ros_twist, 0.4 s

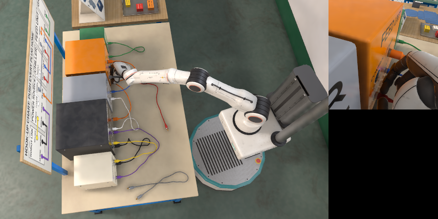R 721 -595 45, 45 -9 -89, -19 -98 0, 0, tips 24 52 154, 28 82 158, 9 64 89, -15 62 79, -32 60 72. Base. Camera 733 342 1683, -15 -35 -93, -94 33 3

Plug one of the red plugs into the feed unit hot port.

twist: {linear: {x: -0.006, y: 0.000, z: 0.008}, angular: {x: 0.01, y: 0.00, z: 0.00}}
gripper: {position: 0.006}
thumb: {thumb_x: 0.000, thumb_y: -0.016, thumb_z: 0.000}
index: {index_x: -0.002, index_y: 0.020, index_z: -0.001}
middle: {middle_x: 0.000, middle_y: -0.001, middle_z: 0.009}
ring: {ring_x: -0.002, ring_y: 0.002, ring_z: 0.007}
little: {little_x: -0.002, little_y: 0.000, little_z: 0.004}
cmd_vel: {linear: {x: 0.000, y: 0.000}, angular: {z: 0.002}}
